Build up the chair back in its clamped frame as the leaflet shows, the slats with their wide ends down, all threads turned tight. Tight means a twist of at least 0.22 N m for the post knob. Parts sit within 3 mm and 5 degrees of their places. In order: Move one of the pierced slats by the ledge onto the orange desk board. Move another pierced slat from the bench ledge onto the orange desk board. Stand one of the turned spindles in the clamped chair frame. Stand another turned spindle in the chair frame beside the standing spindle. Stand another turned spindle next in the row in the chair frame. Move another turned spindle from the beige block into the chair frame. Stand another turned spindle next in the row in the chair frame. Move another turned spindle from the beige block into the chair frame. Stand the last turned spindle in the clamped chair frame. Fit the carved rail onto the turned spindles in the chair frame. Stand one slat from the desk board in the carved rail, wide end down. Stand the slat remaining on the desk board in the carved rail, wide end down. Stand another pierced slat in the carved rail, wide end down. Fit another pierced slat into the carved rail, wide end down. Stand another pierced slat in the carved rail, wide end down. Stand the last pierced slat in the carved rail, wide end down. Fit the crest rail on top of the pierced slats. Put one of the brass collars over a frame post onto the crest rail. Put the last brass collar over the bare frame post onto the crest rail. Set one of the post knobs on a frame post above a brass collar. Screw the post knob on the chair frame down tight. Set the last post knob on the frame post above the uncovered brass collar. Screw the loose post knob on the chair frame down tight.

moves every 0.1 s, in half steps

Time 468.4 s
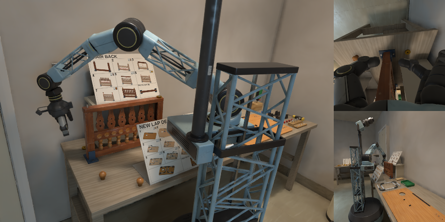C520 R372639516516598508458500591045t500464658i530624657m500533661r470624657e460511492

R503514514
R507528528500502500500
R510544542
R511550551500502500500
R512558560
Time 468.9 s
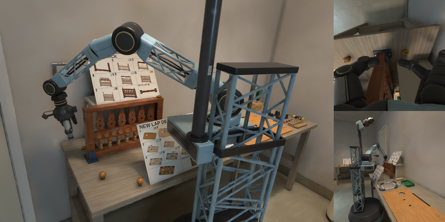C520 R374649525516598507459500591045t500464658i530624657m500533661r470624657e458516497

R514566567501502503500
R515568569
R515564565
R513558558499500502500
R512552554499498502500
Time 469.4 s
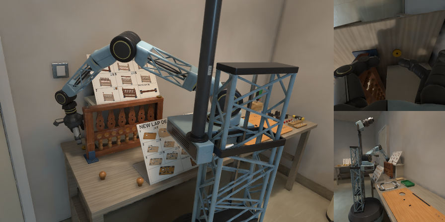C520 R378666543516599507460500592045t500464658i530624657m500533661r470624657e453525507

R511544546
R511538540499498502500
R508530531
R506524524499500502500
R504514512
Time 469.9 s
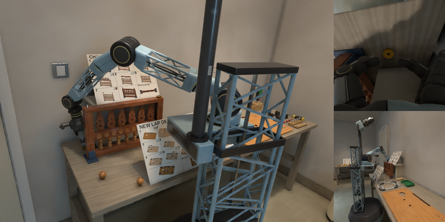C520 R380675552515599507458500591045t500464658i530624657m500533661r470624657e452531514

hold
hold
hold
R503518499
R505534498
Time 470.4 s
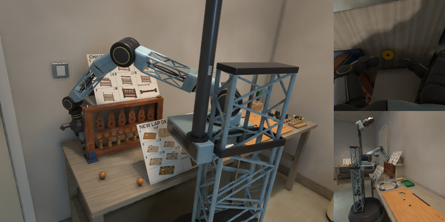C520 R381678552514599507458500591045t500464658i530624657m500533661r470624657e452532515

R505536498499498502500
R505528498
R504514499
R502504501
hold
hold
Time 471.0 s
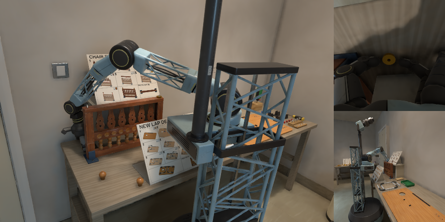C520 R381683551513599507458500591045t500464658i530625657m500533660r470624657e451535515

R500498500t500502500m500496500
Rt500503500m500495500
R500498500m500495500
Rt500504500m500495500
Rt500506500m500495500
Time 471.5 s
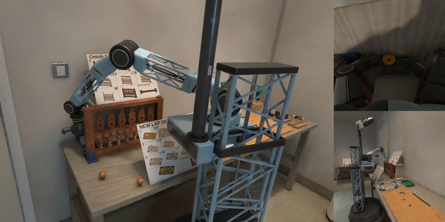C520 R381683551513599507458500591036t500468658i530625657m500527660r470624657e451535515

Rm500495500
Rt500505500m500495500
Rm500495500
R500498500t500503499m500495500
R500496500t500499499m500499499
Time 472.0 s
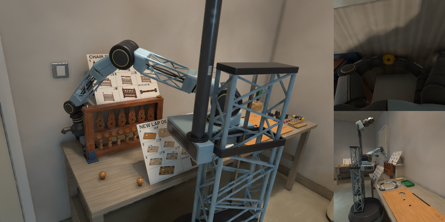C520 R381682551514599507458500591025t500473658i530625657m500521661r470624657e451535515

R500496500t500501498i500498502m500496498r500498502
R502496501i500495505m500496497r500493506
Rt500504499i500493506m500494498
Ri500492506m500494498r500492506
Rt500505499i500492506m500493498r500492506
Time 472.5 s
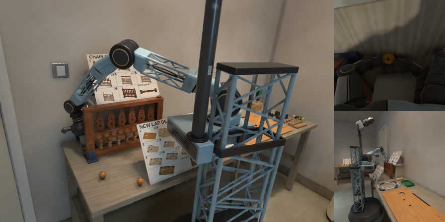C520 R381682551513599507458500591023t500473658i530618662m500519660r470616664e451534515

Rt500506498i500492506m500492497r500492506
R501496498i500492506r500492505
R501480498t500507497i500492506m500491496r500492505
R499462497501500498500i500492505r500492505
R490444488503500499500t500506497i500492505r500492505
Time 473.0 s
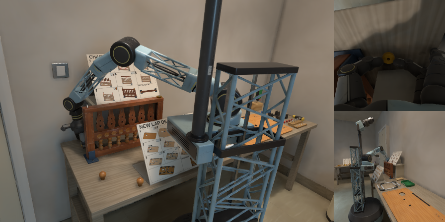C520 R381676551514599508458499591023t500473658i530609669m500520660r470604672e452531514

R481432476504502499500i500492505r500493504
R476420466507502498500i500492505r500496502
R477412464510500497500
R485406465510500497500i500497501r500498501
R495402468509500499500
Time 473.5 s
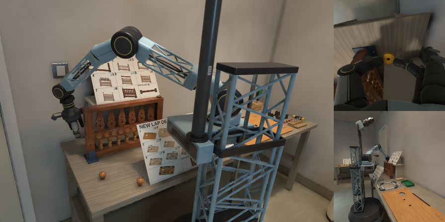C520 R375653542514598514459493591023t500473658i530600675m500520660r470599675e455520503

R503400474511500500500i500499500r500498501
R508402473511500498500i500497501
R510402472510500497500i500496502e530450452
R513402475510500497500
R515402476511500498500
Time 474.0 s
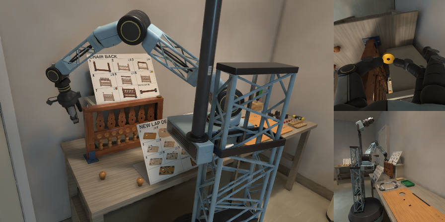C520 R378626535515596524459484590023t500473658i530596676m500520660r470597676e464504491

R515402478511500498500
R515402482508492496500
R519404490504482495500
R529414496496470492500
R537428497486460491500
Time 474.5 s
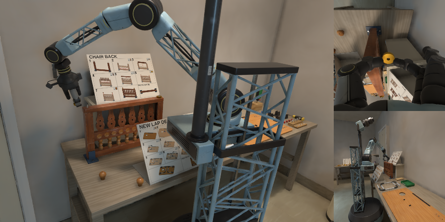C520 R384601531513595528444484581023t500473658i530596676m500520660r470597676e476490487

R544446497484454492500
R547458500483454494500
R546478498484458496500
R545494499486464497500
R543506499488470498500
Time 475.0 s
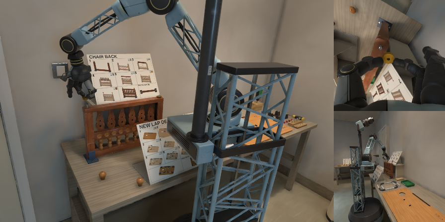C520 R396594531508598519416496554023t500473658i530596676m500520660r470597676e491476495

R537508497487474500500
R528510500489480500500
R522512499494488500500
R511508498498494499500
R503502499
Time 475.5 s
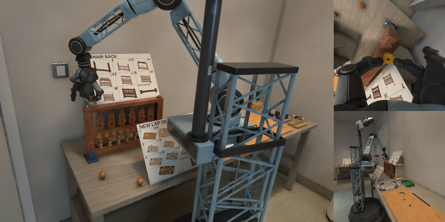C520 R402597530506599515409499542023t500473658i530596676m500520660r470597676e497472499

hold
hold
R491502488
R484506475
R481508472
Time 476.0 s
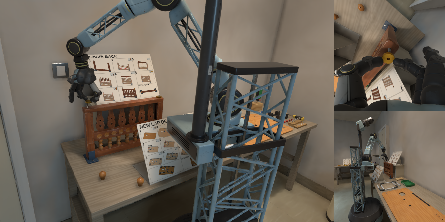C520 R399598527506599515409500542023t500473658i530596676m500520660r470597676e495473498

R484506479
R493502489
hold
hold
hold
R501500503
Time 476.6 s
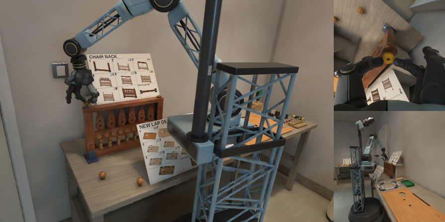C520 R398598525506599515409499542023t500473658i530596676m500520660r470597676e494474497

R502504505
R502508505
R503510503
R502510501
R502508501
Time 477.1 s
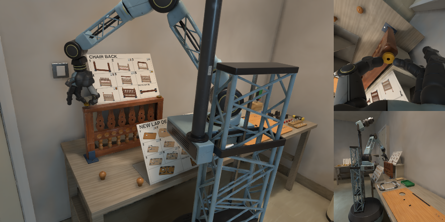C520 R398601526506599515409499542023t500473658i530596676m500520660r470597676e493475497

R500508500
R500510500
R500510500
R500510500
R500508500
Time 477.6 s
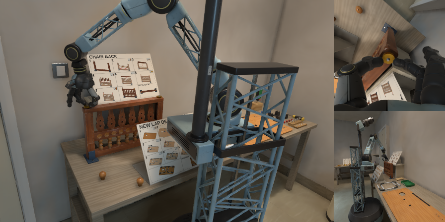C520 R398604526506599515409500542023t500473658i530596676m500520660r470597676e492475497

R500510500
R500508500
R500498500
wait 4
R502500501
Rt500505498i500499500m500492497r500499500
Rt500502499m500497499
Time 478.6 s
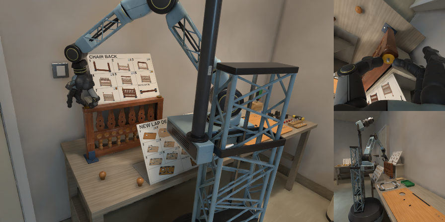C520 R398604526506599515409499542023t500473658i530594676m500520660r470596676e492476497

Rt500499500i500501500m500501500r500501500
Ri500501500r500501500
hold
Rt500497500i500508496m500505500r500507496
R500498500t500495500i500516491m500508500r500515491
R500488500t500492500i500521487m500510500r500516490
R500474500t500492500i500519487m500509500r500515490
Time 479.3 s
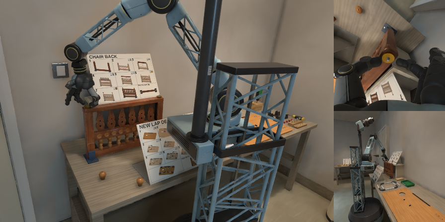C520 R398603526506599515409499542037t500468658i530613667m500528660r470611667e492475497

R502468501t500495500i500512490r500513490
R502472501t500498500i500508493r500510492
R500484500r500507494
R500494500
Rr500502498
hold
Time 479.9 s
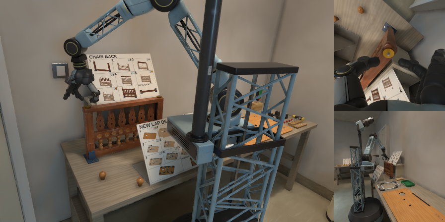C520 R398598526506599515409499542045t500464658i530619662m500533660r470624657e494474497

hold
Rt500496505i500505496m500505504
Rt500483515m500521514
Rt500462520i500505496m500541519
Rt500454514m500545513
Rt500459504m500536504
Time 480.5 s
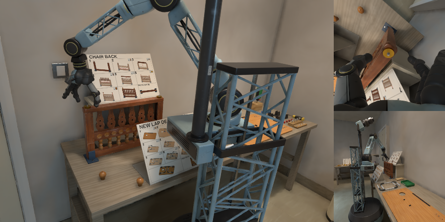C520 R398598526506599515409499542115t500433678i530624658m500571679r470624657e494474497

Rm500520499
Rt500488498i500502498
Rt500496499
Rt500500499i500502498m500499500
R505512491498492499500t500505500m500495500
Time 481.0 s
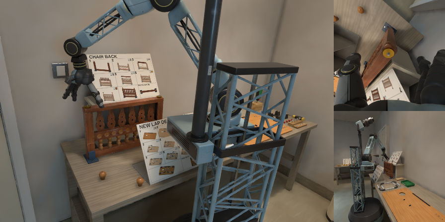C520 R398598526506599514409499542152t500409676i530623659m500590678r470624657e494474497

R511530481496482499500t500507500m500492500
R519546471494472498500t500509500m500490500
R522554463494464498500t500510499m500490499
R526564458494458498500t500509499m500490499
R530574452492452497500t500508499m500490499
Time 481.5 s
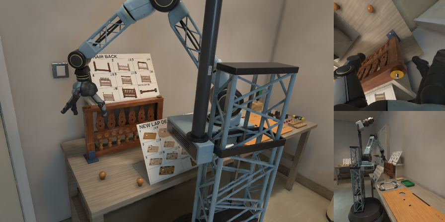C520 R404613516505599511401503511128t500422676i530622659m500574678r470624657e494474498

R533578450492450497500t500506500m500490500
R534578448492450497500t500506500m500489500
R534576448492450497500t500507500m500489500
R533578450492452499500t500508500m500488500
R535578451494450500500t500508500m500488500
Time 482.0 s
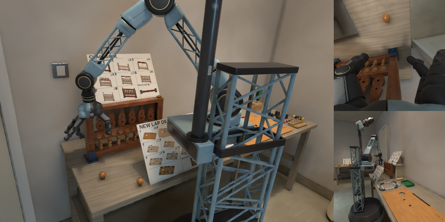C520 R412635502503600507407505463103t500432676i530622659m500557678r470624657e489478501

R536576449494450500500t500508500m500488500
R535574451494452500500t500509500m500488500
R535574455493452502500t500509500m500488500
R535568457493456502500t500510500m500488501
R532560460495460502500t500510500m500490500
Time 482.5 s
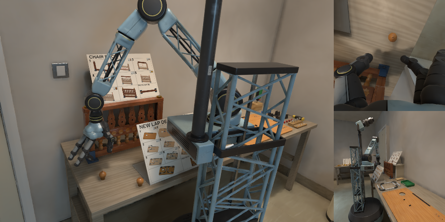C520 R422655489501600502433502426073t500443676i530622659m500540678r470624657e481485502

R528552465496466501500t500509500m500495500
R523544472496470501500t500509500m500497500
R518536479497476501500t500510500
R515528482497482501500t500512500
R509516488497490501500t500501500m500497500
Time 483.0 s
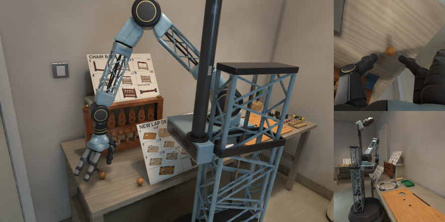C520 R427665482500600500452500412055t500457676i530622659m500536678r470624657e475491502

R503504499t500503499i500501499m500493498r500497503
R502498501500500500500t500502500i500502498m500499500r500501500
Rt500505500m500502500
R500500500t500505500i500503497r500501499
R498512499t500501500m500499500
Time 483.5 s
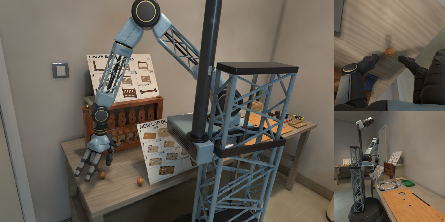C520 R427666482500600500453500412050t500461676i530621660m500534678r470624658e475491502

R499528497t500503499i500502498m500494499r500499501
R499536497t500502500i500505496m500501500r500502498
R501538498
R501532498i500504496r500502498
R501526498i500501499r500502498
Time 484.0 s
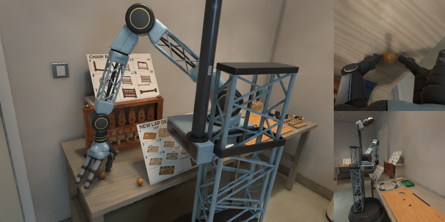C520 R427675481500600500453500412049t500462676i530625657m500535678r470623659e469498500

R499514497r500503497
hold
hold
Rt500501500m500499500r500502498
Rt500505500m500496500
Rt500508500m500493500
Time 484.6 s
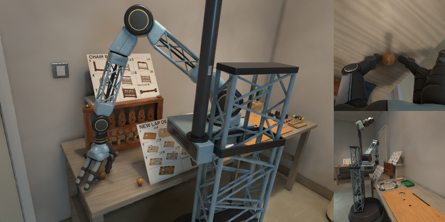C520 R427676481500600500453500412045t500465676i530625657m500533678r470622660e468499499

Rt500511500m500490500
Rt500512500m500489500
Rt500501500m500499500
Rt500504499i500497502m500493498r500502498
Rt500508497i500493506m500486495r500498502
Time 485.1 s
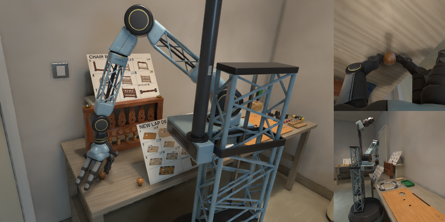C520 R427676481500600500453500412031t500472676i530623658m500526678r470621660e468499499

R502498501t500512495i500493506m500481493r500494505
R501482503t500512496i500492506m500483494r500492506
R499460504500496500500t500513496i500492506m500482494r500491506
R492438510500484500500i500492506r500493505e534460519
R483424517500472500500i500492505r500492505e541456534
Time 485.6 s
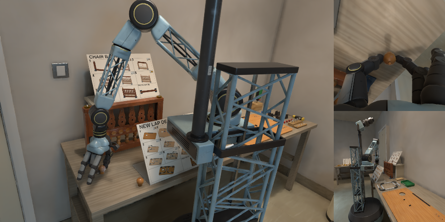C520 R426666483500600500460500408028t500473675i530611667m500525677r470610668e473494501

R478412526500462500500i500492505r500492505e547456553
R476404532500456500500i500492505e551456563
R473400533500454500500i500492505r500494503
R471400532501454498500i500492504m500481494r500495502
R471400534501454498500i500496502r500496502
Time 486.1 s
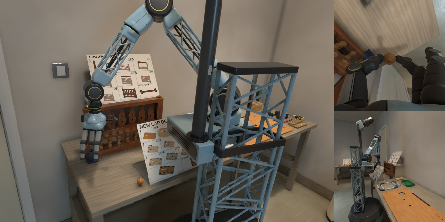C520 R418640491500600500501500400028t500473675i530599675m500525677r470600674e487482516

R471400534500454500500i500497501r500495502
R472400535500454500500i500497501r500495502
R471402534500454500500
R471402534499454502500
R470402536499454502500
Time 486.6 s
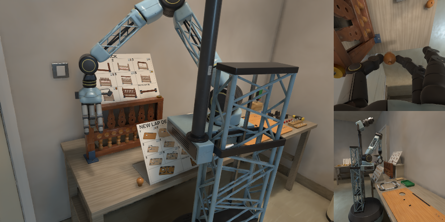C520 R411613501498600500544501410028t500473675i530595676m500525677r470595676e500474527

R468402540500454500500
R467408539500456500500
R464418540500460500500
R463430542500464500500
R464458546500474500500
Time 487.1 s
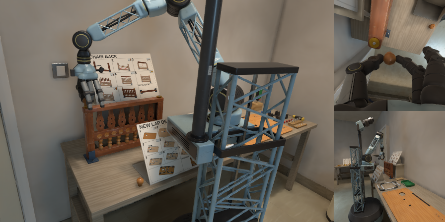C520 R401590512498600500574501433028t500473675i530595676m500525677r470595676e507473535

R464486546501486498500
R469506538501494498500
R477514528501498498500
R490510516
hold
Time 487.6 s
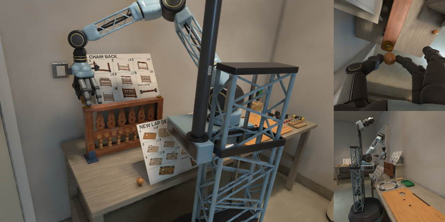C520 R396592520500600500577500436028t500473675i530595676m500525677r470595676e502478540

R500500500
hold
hold
R505502510
R513506524
R514508526
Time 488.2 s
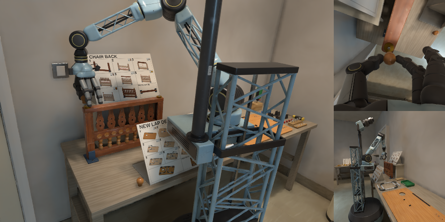C520 R397592522500600500577500436028t500473675i530595676m500525677r470595676e503478541

R511508521
R509504512
hold
R500500500
hold
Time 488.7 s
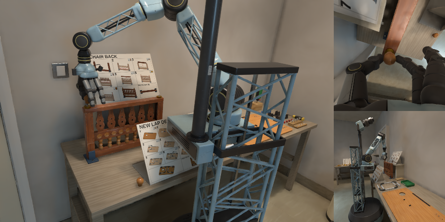C520 R398593525500600500577500436028t500473675i530595676m500525677r470595676e504477542

R500500500
hold
hold
R502498501
hold
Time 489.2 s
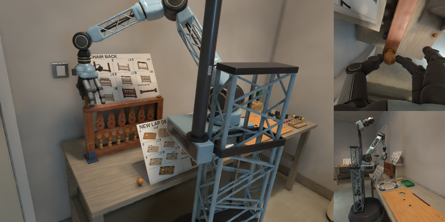C520 R398593525500600500577500436028t500473675i530595676m500525677r470595676e504477542

hold
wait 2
R500502500
R499504497500498500500
R499506497
R499506497
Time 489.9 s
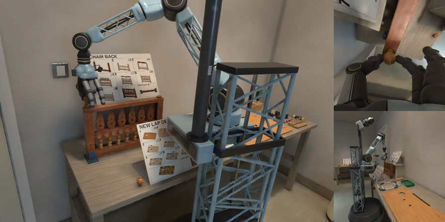C520 R398594525500600500577500437028t500473675i530595676m500525677r470595676e504478542

R500504500
R500504500
R500504500
R500504500
R500504500
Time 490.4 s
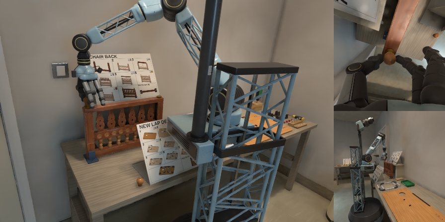C520 R398596524500600500577500437028t500474675i530595676m500525677r470595676e503478542

R502504501
R502504501
hold
R499504502
R500500500
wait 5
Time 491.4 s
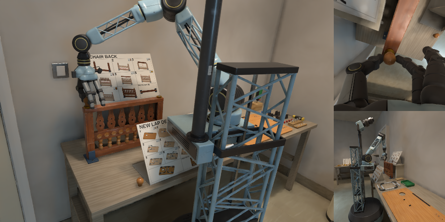C520 R398596524500600500577500437028t500473675i530595676m500525677r470595676e503478542

R501500503500538500500t500513496i500499500m500479493
R501500503500578500500t500514495m500477491
R500500500500592500500
R500500500500592500500
R500500500502590501500
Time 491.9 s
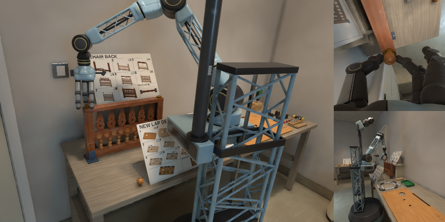C520 R398596525500600500517500401028t500474675i530594676m500525677r470595676e503476535

R500500500502590501500
R500500500500590500500
R500500500500590500500
R501500498501590498500
R501500498501590498500
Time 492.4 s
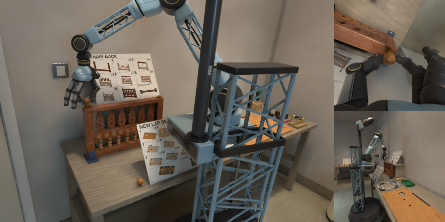C520 R398596525501600500436501423028t500473675i530594676m500525677r470595676e502473526

R501500498500590500500
R501500498502590501500
R501500498502590501500
R501500498500590500500
R501500498500590500500
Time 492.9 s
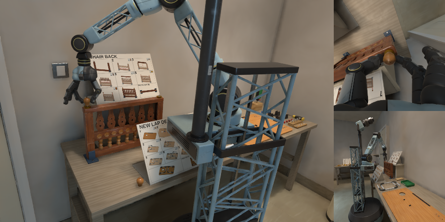C520 R398596525500600500400500498028t500473675i530594676m500524677r470595676e501472518

R499500497500590500500
R499500497500590500500
R499500497500590500500
R499500497500590500500
R499500497500590500500
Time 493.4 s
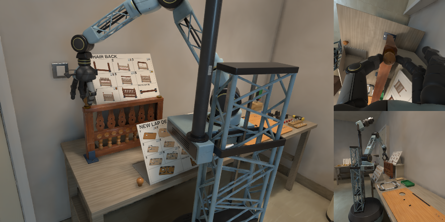C520 R398596525500600500433500574028t500473675i530594676m500524677r470595676e500471511

R498500499501576498500
R498500499501540498500
R498500499500512500500
hold
hold
R498498499
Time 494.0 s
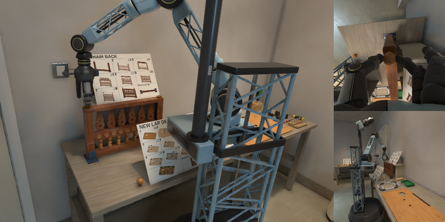C520 R398596525500600500456500590028t500473675i530594676m500524677r470595676e499471508

R498496499
R498494499
hold
hold
R500500500
hold
R500498500
R500498500500500500500
R500500500
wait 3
R498498499500496500500t500511497m500484495
R498494499500494500500t500503499m500495499
